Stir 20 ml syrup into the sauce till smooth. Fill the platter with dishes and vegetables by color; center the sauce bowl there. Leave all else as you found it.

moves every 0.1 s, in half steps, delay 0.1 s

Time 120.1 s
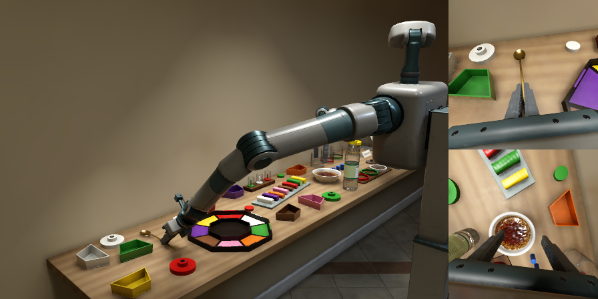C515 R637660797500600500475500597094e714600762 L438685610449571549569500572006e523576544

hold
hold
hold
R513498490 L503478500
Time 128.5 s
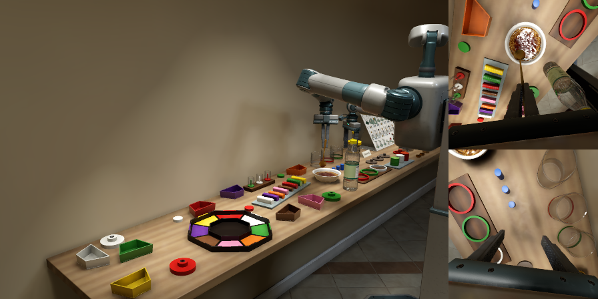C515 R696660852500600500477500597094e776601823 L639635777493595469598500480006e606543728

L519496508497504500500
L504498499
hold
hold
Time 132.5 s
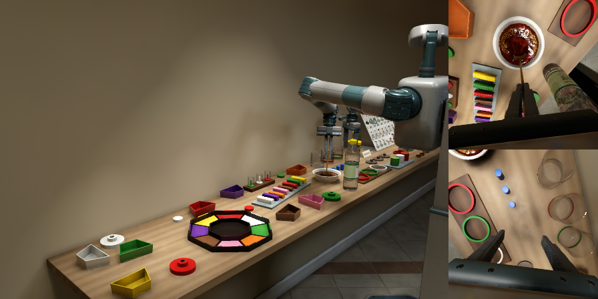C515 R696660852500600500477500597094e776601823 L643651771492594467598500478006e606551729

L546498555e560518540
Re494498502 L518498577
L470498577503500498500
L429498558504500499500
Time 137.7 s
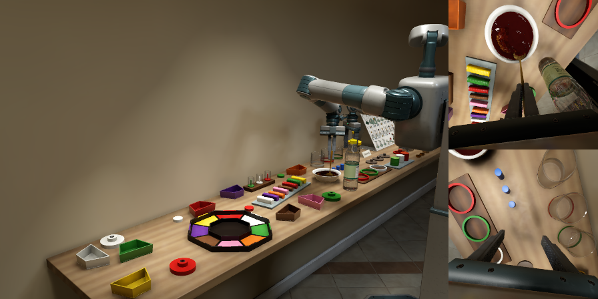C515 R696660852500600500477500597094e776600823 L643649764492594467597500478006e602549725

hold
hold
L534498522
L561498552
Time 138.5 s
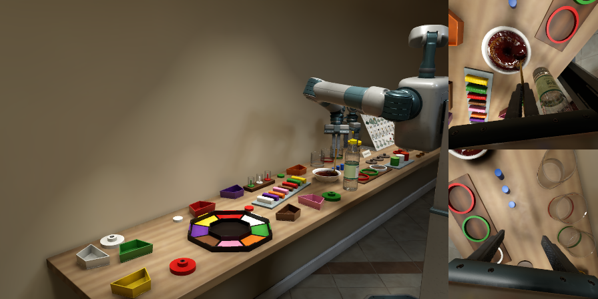C515 R696660852500600500477500597094e776600823 L652649778493593465598499478006e616554735

L394498529e478514487
L388500471e438496461
L417500420e416478441
L461498394
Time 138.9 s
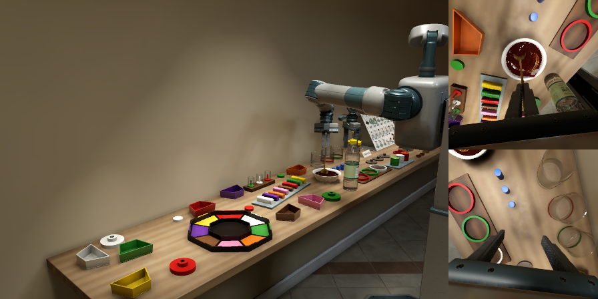C515 R696660852500600500477500597094e776600823 L636650783493594467598499478006e607554730

L516500395
L560500417e485486486
L585500464
L588500511
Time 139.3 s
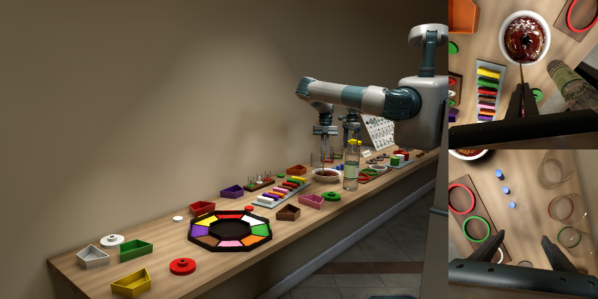C515 R696660851500600500477500597094e776600823 L638650768492594467597500478006e602550726

L567502550
L537502570
L500504570e549526536
L469502558e532518523
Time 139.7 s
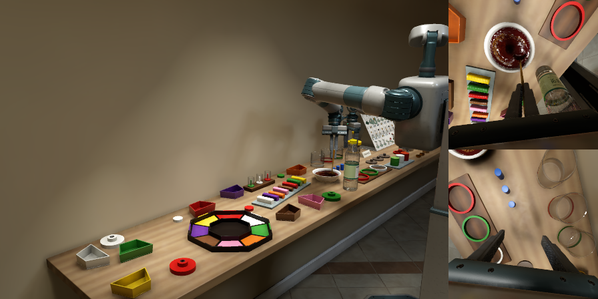C515 R696660852500600500477500597094e776600823 L649650776493594466598499478006e612554733

L447500532
L440500503
L448498471
L466498451
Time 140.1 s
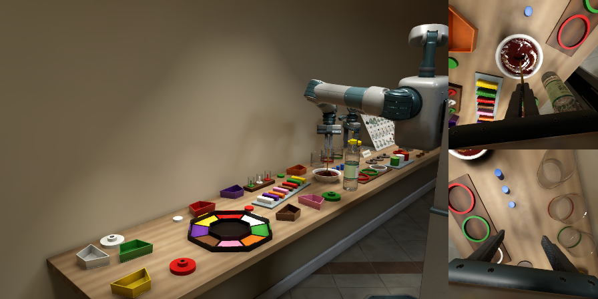C515 R696660852500600500477500597094e776600823 L642651781493594466598499478006e611555733

L491498442
L514498445e481486484
L537496462e504490502
L550496483e518502514
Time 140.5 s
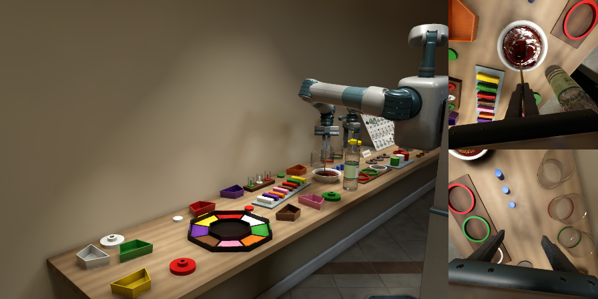C515 R696660852500600500477500597094e776600823 L639651773493594467597500478006e604552728

L552498509497500500500e534512525
L541498532e543514530
L520500547
L497498552502500499500
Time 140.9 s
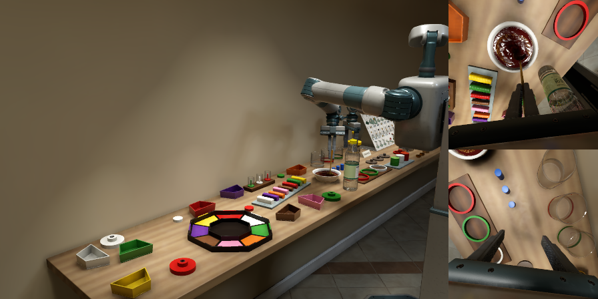C515 R696660852500600500477500597094e776600823 L647651775493594466598500478006e611553732

L468498541
L448498521504500499500
L446498491
L455498464
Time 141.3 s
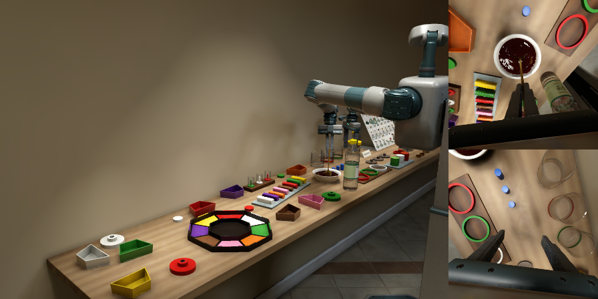C515 R696660852500600500477500597094e776600823 L642651781493594466598499478006e610555732

L478498447501500502500e468484477
L500498440e473486480
L525496446498500501500e488490491
L546496458e500498500
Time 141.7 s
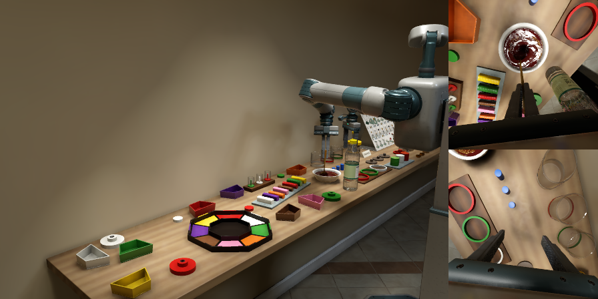C515 R696660852500600500477500597094e776600823 L638651774493594467597500478006e604552728

L559498486497500500500e526502518
L562498516
L550498550
L527498572
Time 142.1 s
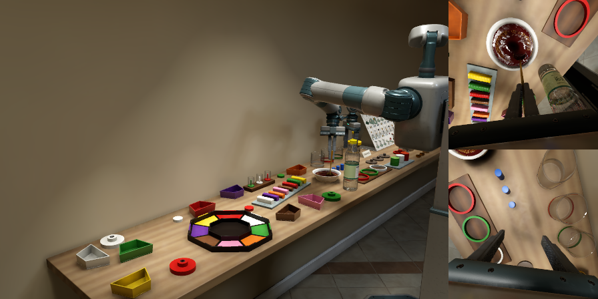C515 R696660852500600500477500597094e776601823 L647651772492594466598500478006e610553732

L479498578e543528528
L435498564e518522511
L409498516e475506484
L406500465e443488460
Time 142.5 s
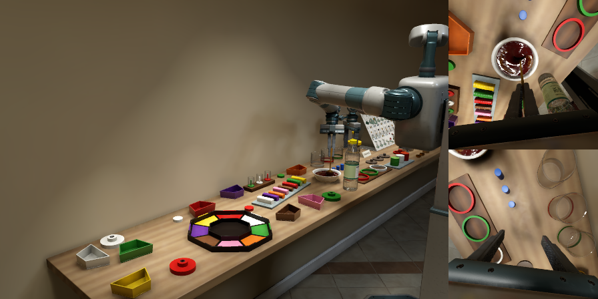C515 R696660852500600500477500597094e776600823 L644651785493594465598499478006e614556735

L434498422
L473496400
L524496405500500500500
L561496422
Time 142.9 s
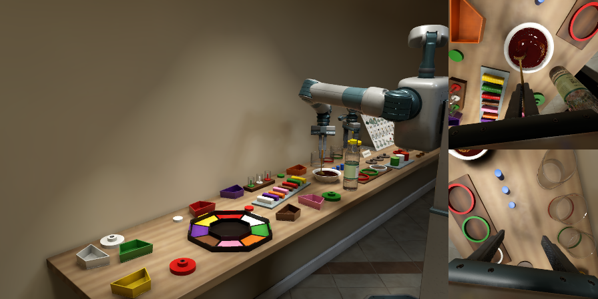C515 R696660852500600500477500597094e776601824 L634651773493594467597500478006e602552725

L586496465e526496521
L593496508
L578494554
L551494584
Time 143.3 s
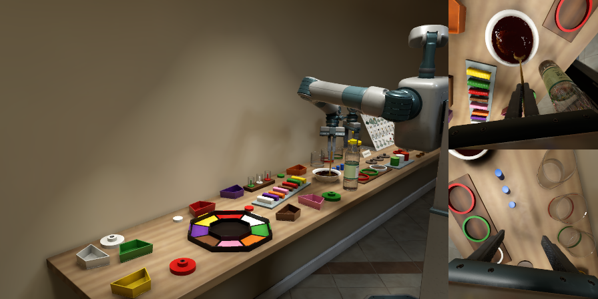C515 R696660852500600500477500597094e776601823 L647651769492594466597500478006e608552730

L500494600e568530547
L452494593e550524533
L411492552
L392494496
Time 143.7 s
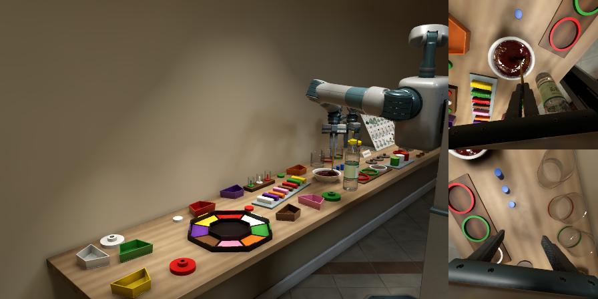C515 R696660852500600500477500597094e776601824 L647650785493594465598499478006e616556736

L404494442
L440494403e416472438
L493496388e436468448
L541496394
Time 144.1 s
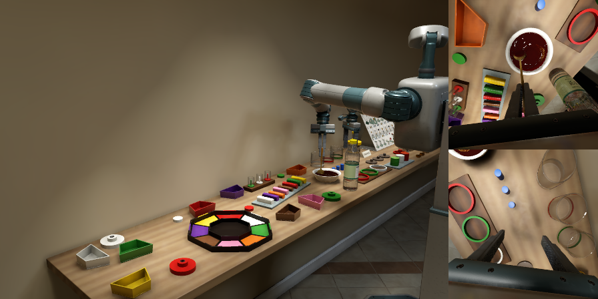C515 R696660852500600500477500597094e776600824 L632649776493594467597500478006e602551726

L582498433
L603496480
L598498534e569514556
L575498574
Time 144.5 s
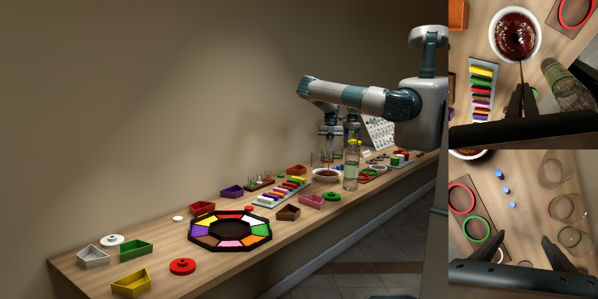C515 R696660852500600500477500597094e776601823 L645649766492594467597500478006e605550728

L528498601
L483498608
L429498578e526528518
L394498532e483510490
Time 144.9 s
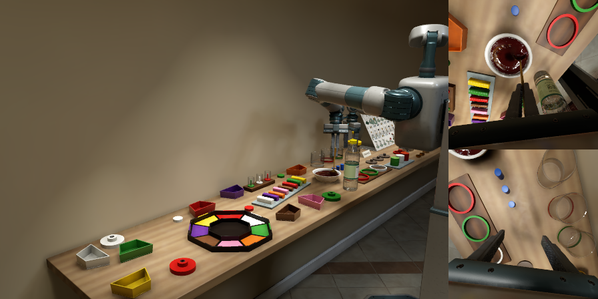C515 R696660852500600500477500597094e776600823 L650649783493594465598499478006e616556736

L390498470e438492461
L414498422e417480442
L462498393e419476438
L510496387e440476450
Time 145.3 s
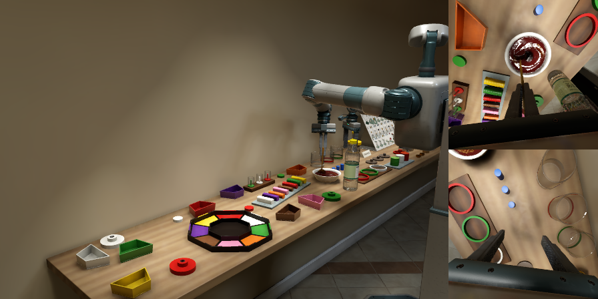C515 R696660852500600500477500597094e776600823 L633650779493594467597499478006e604552727

L561496412e482480483
L590498443
L577496472
hold
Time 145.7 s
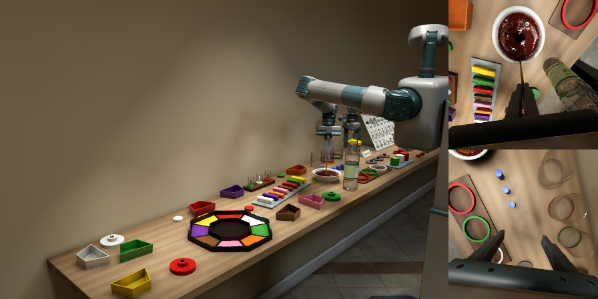C515 R696660852500600500477500597094e776601823 L642649765492594467597500478006e603549726

L514498492
hold
hold
hold
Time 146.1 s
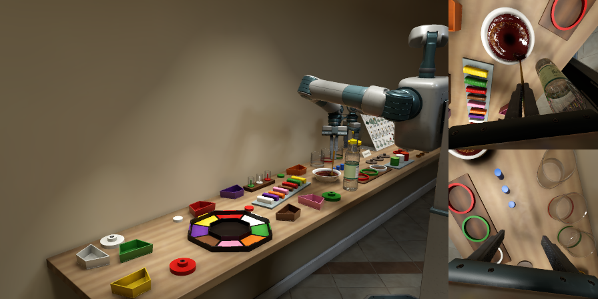C515 R696660852500600500477500597094e776601824 L645649764493594467598500478006e603549726

L529498528
L550498563
L545498596e585528564
L514498612
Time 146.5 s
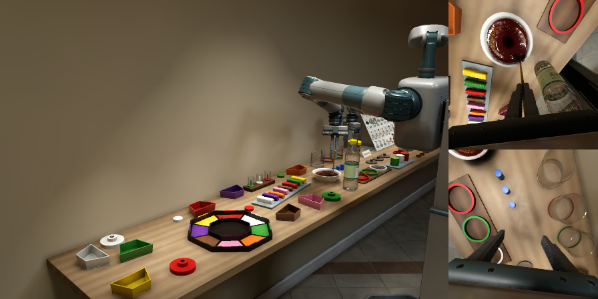C515 R696660852500600500477500597094e776600823 L650649770493594466598499478006e610552732

L458498597
L412498566
L386498505e459506476
L394498449e427488452
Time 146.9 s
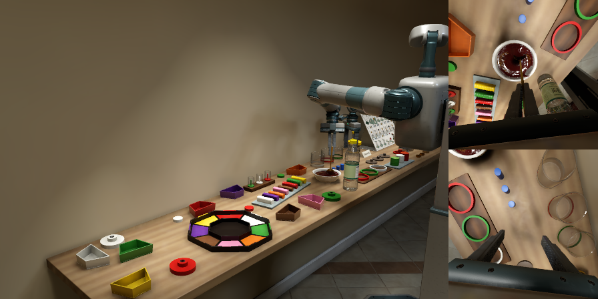C515 R696660852500600500477500597094e776600823 L644649786493594466598499478006e614556734

L432498406e417470440
L480498387
L534498395
L576494421
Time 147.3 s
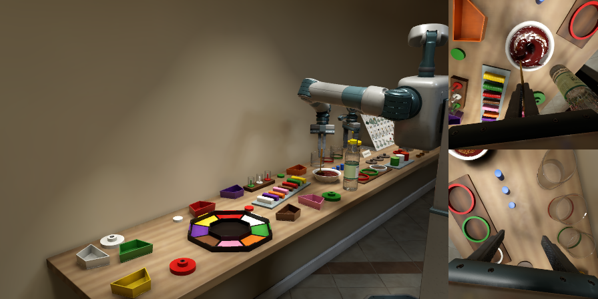C515 R696660851500600500477500597094e776601823 L633650772493594468597500478006e600551724

L601496472e534502529
L603498520e564512552
L579498568e584522565
L543498598e586528561
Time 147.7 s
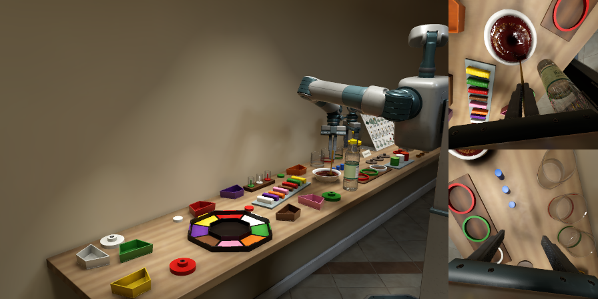C515 R696660852500600500477500597094e776600823 L648649768492594466597500478006e608551731

L488498607e566534545
L438498591e540530527
L401498542
L388498484
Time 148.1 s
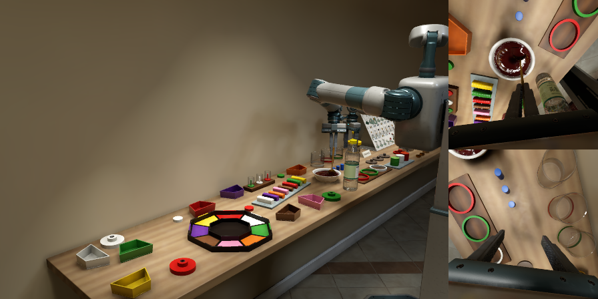C515 R696660852500600500477500597094e776601823 L646649785493594465598499478006e616556736

L409498428e418482444
L450498397
L507500392
L552500409
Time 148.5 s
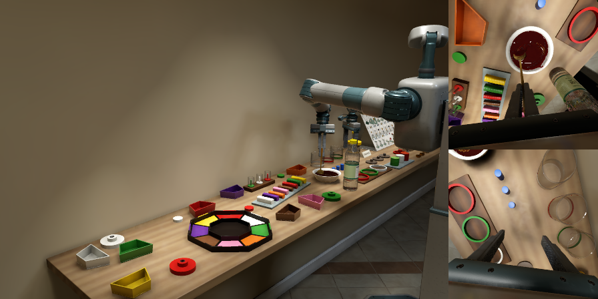C515 R696660852500600500477500597094e776601824 L633650775493594468597500478006e602551725

L581502454e514498512
L588502501e547508540
L572502543e563518550
L545502566e564526549
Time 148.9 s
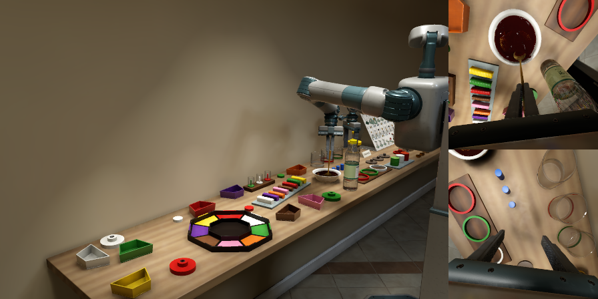C515 R696660852500600500477500597094e776600823 L645650769492594466597500478006e606551729

L507502572e549530536
L475502564e536522525
L450502537e506518505
L440500510e486506491
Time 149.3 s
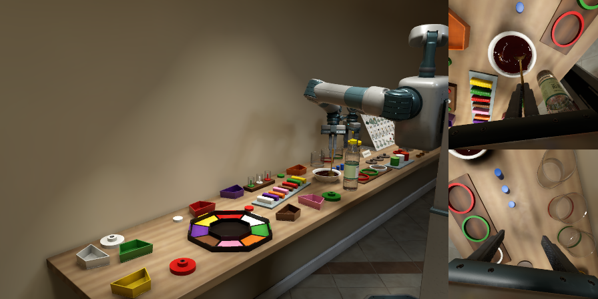C515 R696660852500600500477500597094e776601824 L646651780493594466598499478006e613555734

L446498478
L461498454
L487498442501500502500
L510496443
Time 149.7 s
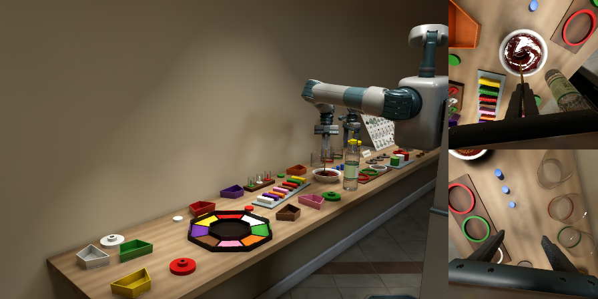C515 R696660852500600500477500597094e776600823 L638651777493594467597499478006e606553729

L533498458498500501500
L546496478e518498514
L551498504497500500500e534506525
L543498528e544510532
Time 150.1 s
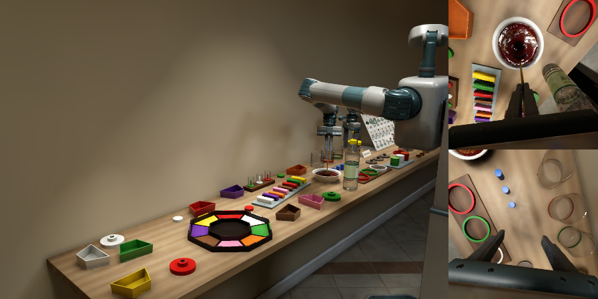C515 R696660852500600500477500597094e776600823 L643651771492594467597500478006e606552729

L525498546
L502498553502500499500
L474498545
L454498525
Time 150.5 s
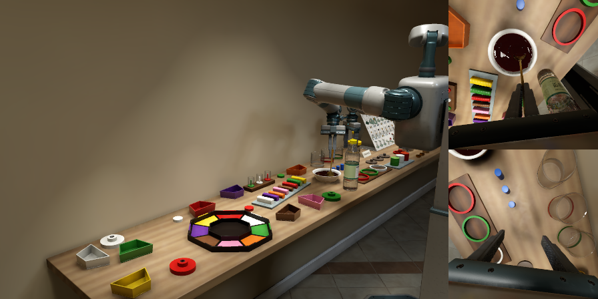C515 R696660852500600500477500597094e776600823 L647651779493594466598499478006e612555734

L446498495
L452498469503500500500e464490475
L472498449
L494498442
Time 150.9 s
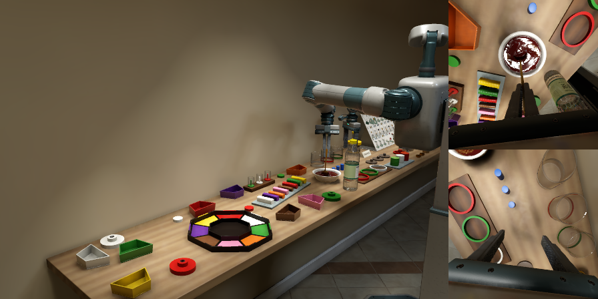C515 R696660852500600500477500597094e776600823 L638651779493594467597500478006e607554730

L522498443498500501500
L542496453
L557496480497500500500
L562498509e539508528
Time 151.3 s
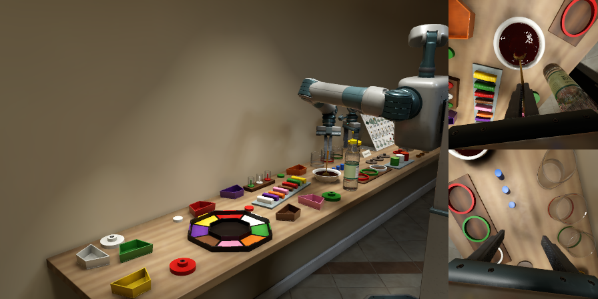C515 R696660852500600500477500597094e776600823 L642651771492594467597500478006e605552728

L552498543e558514541
L532498569
L487498580502500499500
L446498571
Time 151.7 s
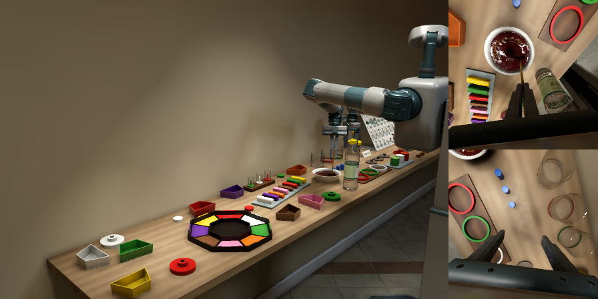C515 R696660852500600500477500597094e776601824 L649651778493594465597499478006e614555735

L415498526e484510492
L406498475e450490467
L426498428
L462500403
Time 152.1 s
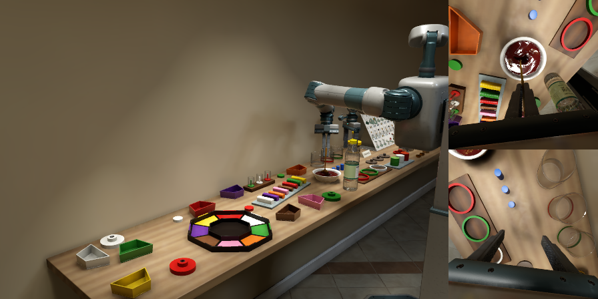C515 R696660852500600500477500597094e776601823 L637651782493594467597499478006e607555730

L514496402
L553496418e480484483
L584496455
L594496499
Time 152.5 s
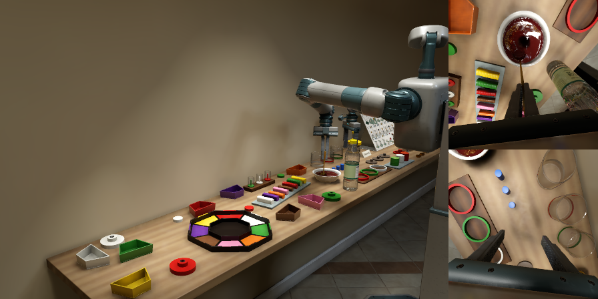C515 R696659852500600500477500597094e776600823 L638651767493594467597500478006e602551725

L584496545
L557494580e576526555
L509494598e570524547
L463492598e554526535
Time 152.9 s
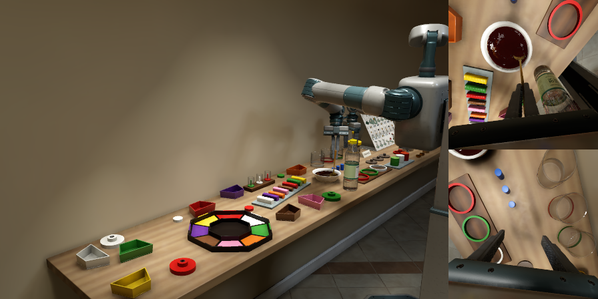C515 R696660852500600500477500597094e776600823 L651650775493594465597499478006e613554734

L417494560e510514507
L393492510
L398494451
L426494415
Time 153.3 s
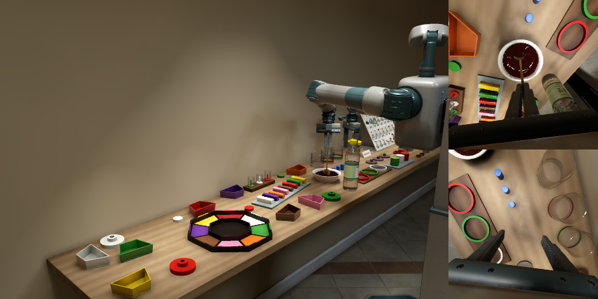C515 R696660852500600500477500597094e776600823 L638650785493594466598499478006e610555732

L462496423
L485496454
hold
hold
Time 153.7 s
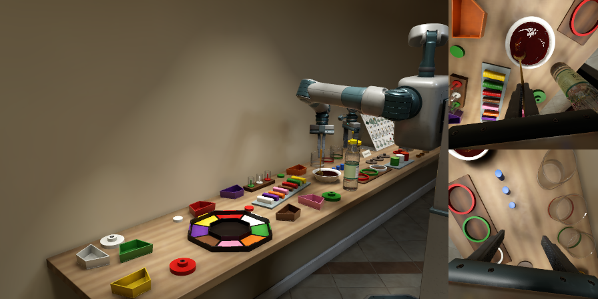C515 R696659851500600500477500597094e776600823 L631649774493594467597499478006e601553725

hold
hold
L520498460e491490492
L546498431e488478487
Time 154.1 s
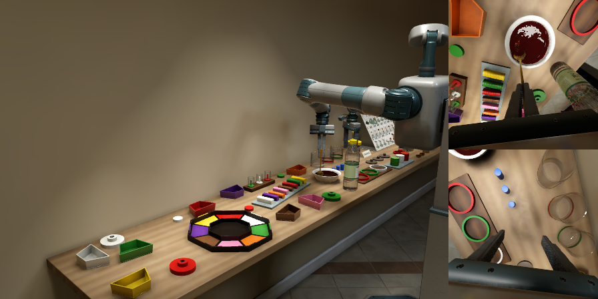C515 R696660852500600500477500597094e776600823 L631649774493594466597499478006e601552725

L581496434
L603496468
L602496523
L583498568e584524565
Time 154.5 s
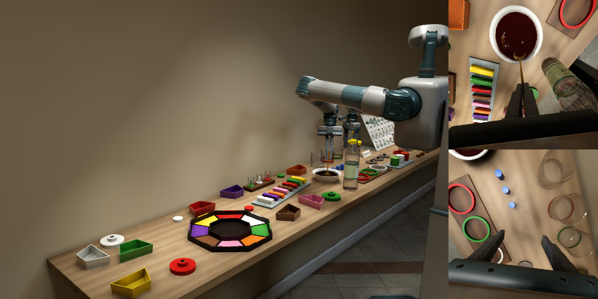C515 R696659851500600500477500597094e776600823 L644649766492594467597500478006e604550728

L538500601
L493498610
L436500585
L396498545e492518496
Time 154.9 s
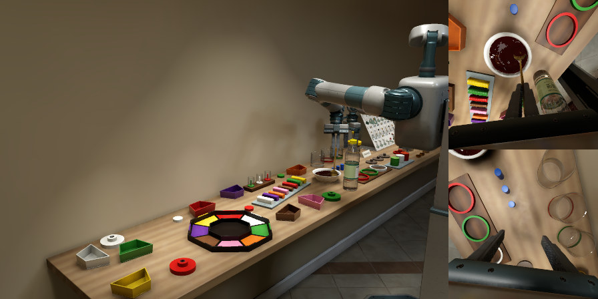C515 R696660852500600500477500597094e776600823 L651649780493593465597499478006e615554735

L387498482e446492465
L406496431
L454496395
L499498386
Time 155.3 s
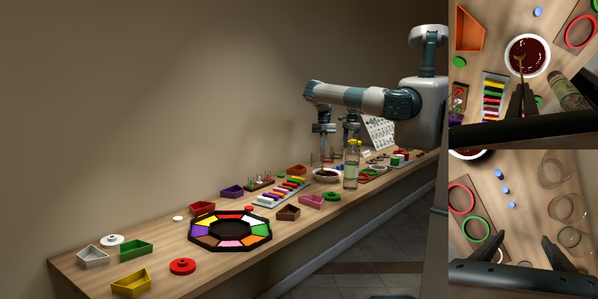C515 R696660852500600500477500597094e776600823 L635649782493594467597499478006e608554731

L551496404e472482476
L588498437e512488509
L604498492
L597498540
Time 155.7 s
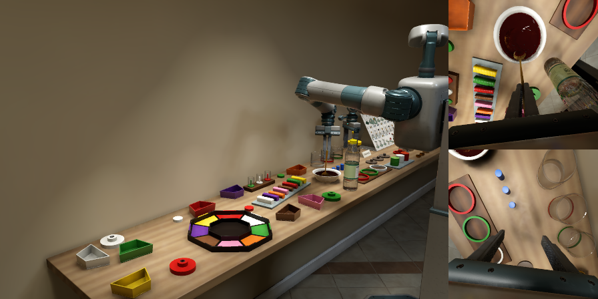C515 R696659852500600500477500597094e776600823 L639649766493594467597500478006e601550724

L565498584
L524498605e579536556
L466498601e556532538
L419498576e524520515
